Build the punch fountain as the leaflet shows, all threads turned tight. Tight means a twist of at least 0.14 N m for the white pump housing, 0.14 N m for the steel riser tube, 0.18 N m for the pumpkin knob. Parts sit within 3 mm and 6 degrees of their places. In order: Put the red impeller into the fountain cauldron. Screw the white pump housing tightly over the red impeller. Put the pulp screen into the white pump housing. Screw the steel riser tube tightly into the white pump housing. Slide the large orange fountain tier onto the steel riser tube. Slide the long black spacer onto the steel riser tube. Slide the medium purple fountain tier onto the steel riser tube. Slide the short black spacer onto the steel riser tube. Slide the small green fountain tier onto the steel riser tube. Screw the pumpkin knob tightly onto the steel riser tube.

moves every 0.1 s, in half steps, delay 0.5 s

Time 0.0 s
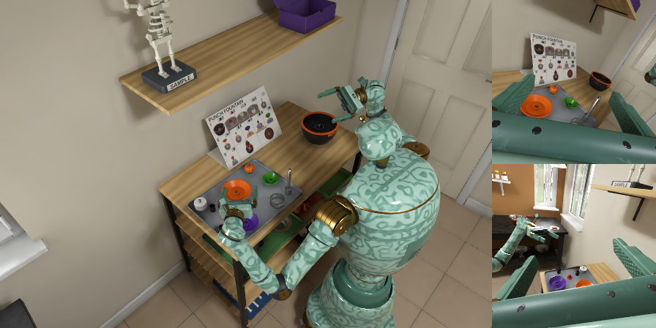C544 R569694524407506464464462585110e645746583 L485741465510507599598484491110e520795393

hold
R501496499 L501496499
R503486497e510482499 L501486499e503482489
R504472496e519466497 L503472497e507466481
R504460496501500501500e522456494 L504460496501500501500e507452481
R504452496e519450491 L503452497e504448483
R501446499e516444491 L500446500e499442484
R500450500e513450491 L500452500e501446486
R500458500e513458491 L501458499e503452489
R500460500e513458491 L501458499e505452490
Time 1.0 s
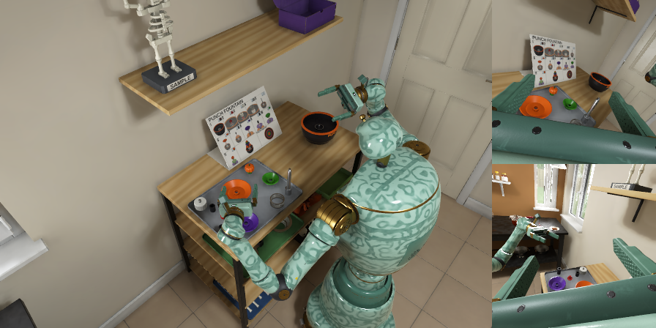C544 R569690523407506464464462585110e648740583 L486737465510506599598484491110e521788390

R500454500e513454491 L500452500e502448490
R503454500e512454492 L500452500e502448490
R501458501e512458492 L500458500e503452492
R500460500e512458492 L500462500e505454490
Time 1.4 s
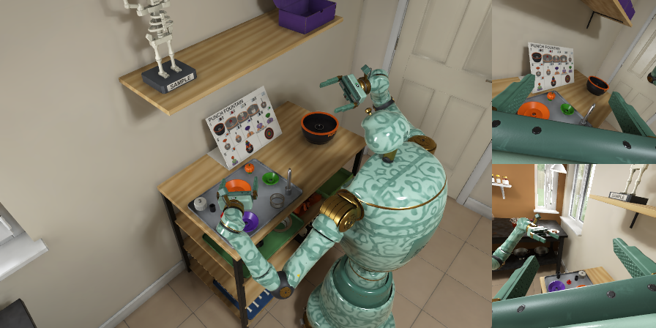C544 R569680523407506464464462585110e651730581 L486726465511506599598484491110e521777387

R500458500e510458493 L500460500e503454492
R500456500e510456493 L500456500e500450492
R500458500e510458493 L501458499e502452493
R500458500e510456493 L500456500e502450493
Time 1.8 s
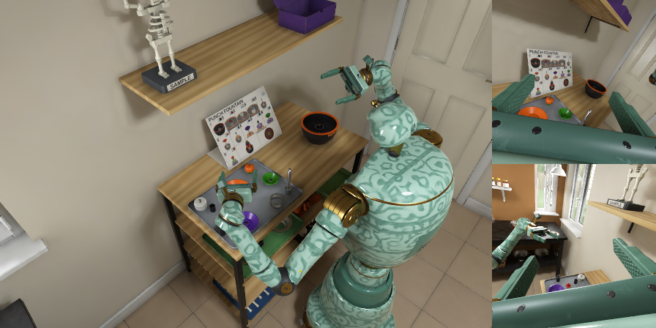C544 R569671523407506464464462585110e653720579 L486717465511506599598484491110e521766385

R500458500e510456493 L500456500e502450490
R500460503e509458495 L500460500e502452490
R500464503e510462496 L500466500e503456492
R499474501e513468496 L501476501499500499500e507462493
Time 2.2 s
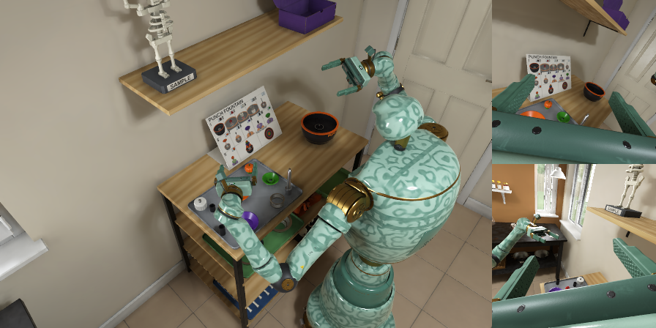C544 R569662523407506464464462585110e655711577 L486708465511506599598484490110e522756383

R500488500499500499500 L501488501e506478495
L500496500
hold
hold
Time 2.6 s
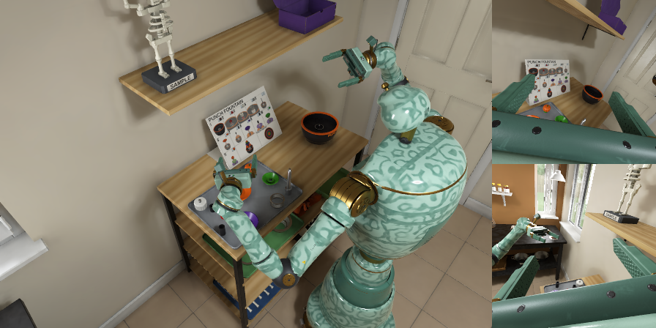C544 R569653524407506464464462585110e657702576 L485700465510506599598484491110e522746382

hold
hold
B501502504
B504506514
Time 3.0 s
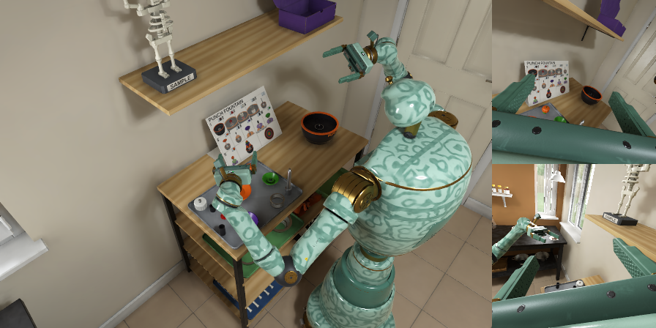C544 R569651524407507464464462585110e658700576 L485698465510507599598483491110e523744381

B507511528
B509517541
B512522553
B514526562
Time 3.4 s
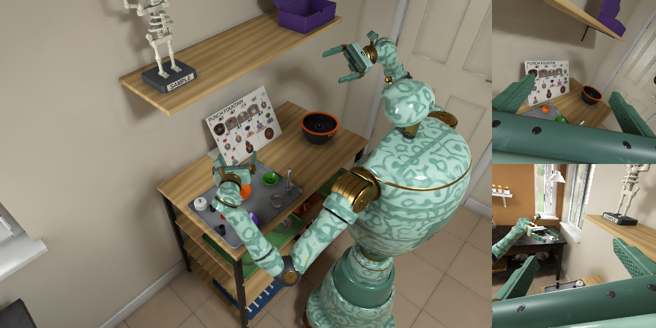C544 R569651524407507464464462585110e658700576 L485698465510507599598483491110e523744380

B516529570
B517531574
B517533578
B517533578
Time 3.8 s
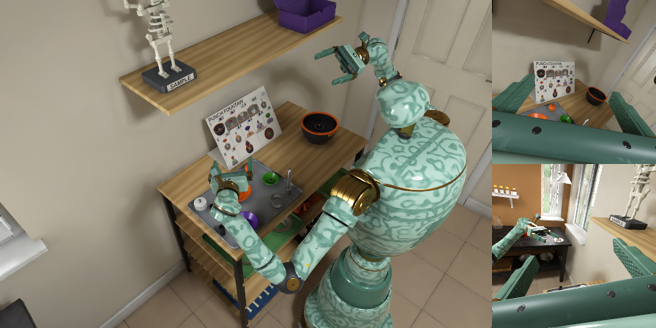C544 R557651517411506455456462582110e636700577 L479697451501507600599483500110e524744368

B517532576
B516530571
B514527562
B512522553
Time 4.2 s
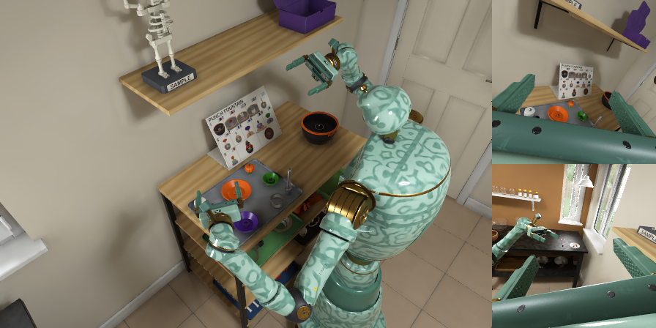C544 R531651498422507438440462571110e596700573 L468698418481507598597483520110e531744345

B510517543
R504498504 B507512531
B504507516
hold
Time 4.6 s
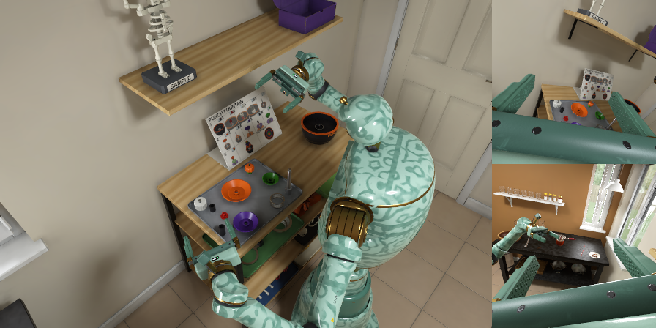C544 R509651472437507423426462556110e558700561 L465698380460507591590483540110e542744324

hold
hold
hold
hold
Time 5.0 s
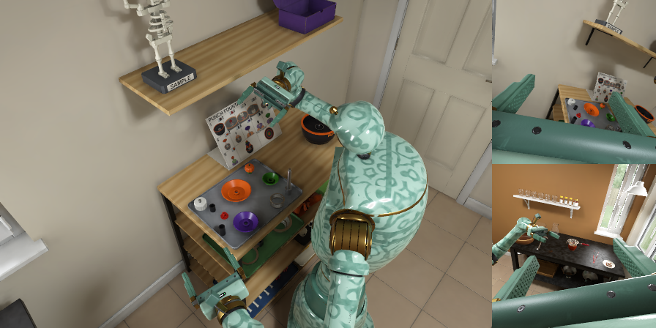C544 R500651457446507416421462548110e542700552 L467698361450507586585483550110e548743315

hold
R503500500500498500500
R504502496499496499500
R506504489499492499500e499502499
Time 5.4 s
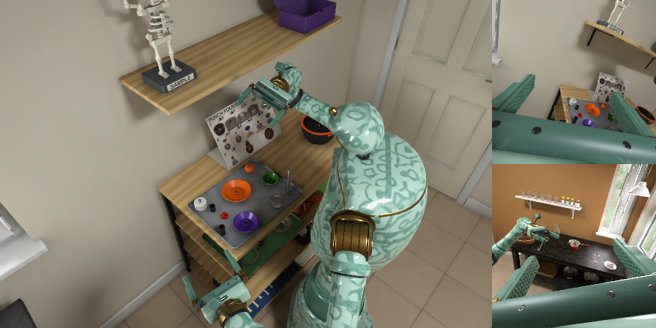C544 R500651458446507416421462548110e542700553 L468697361450507586585483551110e548743315

R508506482497486497500e500502500
R508508479495482497500e500504500
R511508477492480494500e496506496
R511506477489476494500e496508496
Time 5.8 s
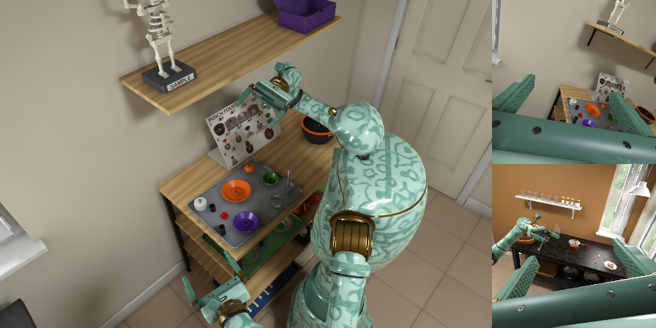C544 R500651457447507415420463547110e541700552 L467697361450507586585483551110e548743315

R510502475485474492500e496510496
R506500476479474489500e496512496
R501494480475476487500e496512496
R492490485470480484500e496514496
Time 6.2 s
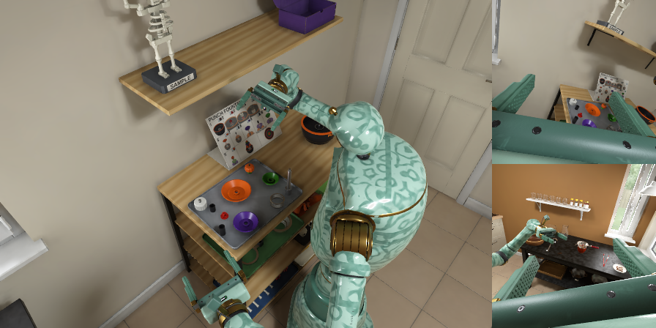C544 R502653453456505410415466539110e541701552 L467698361450507586585483551110e548744315

R479486492464486481500e495516494
R462488499462492478500e495518494
R442492507460498474500e495520494
R423500516459508469500e495518491
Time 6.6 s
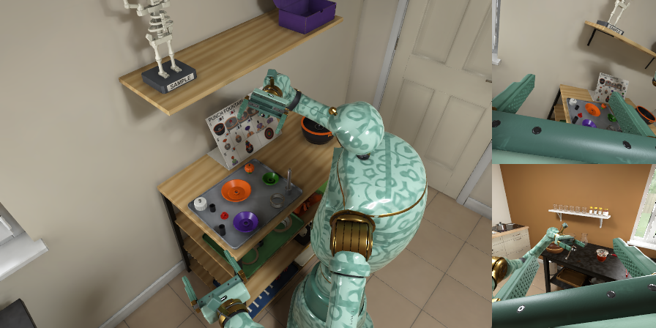C544 R503653448474496404407476527110e540703551 L467697361450507586585483551110e548743315

R404514522461516465500e496520493
R387536529464524460500e497520494
R373562536471532453500
R370590541481538449500
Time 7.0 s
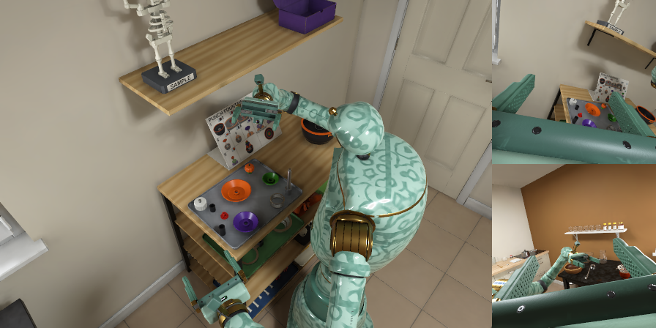C544 R497651447480475405402496522110e539707550 L467698361450507586585483551110e548744315

R373616544489540446500e499520496
R384640545497540443500e497522494
R397666544506538441500e497518494
R418680544513536440500e500518494
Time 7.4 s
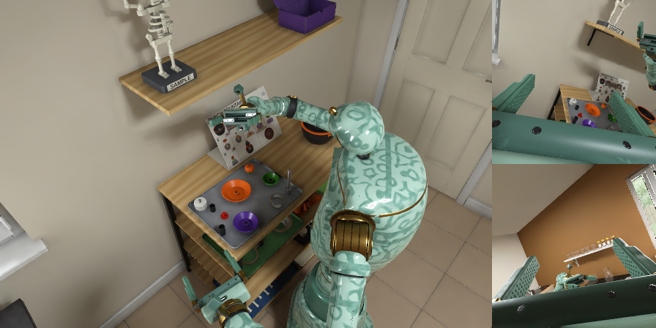C544 R476656452459459418409528531110e538711548 L467698361450507586585483551110e548743315

R442694544520532439500e499516493
R469704541530526438500e497512494
R491710543540522440500e497510494
R514712546551514440500e496508493
